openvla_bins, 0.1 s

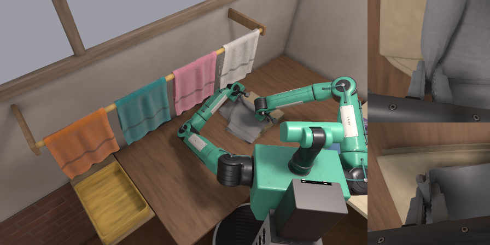R 487 -32 1556, 39 27 88, -64 76 5, 8. L 361 -145 1661, 46 33 82, -64 77 5, 10. Base. Camera 1258, -4 -65 -76

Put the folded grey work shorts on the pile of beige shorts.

132 126 130 126 126 130 12 133 126 131 125 126 130 12 128 128 128
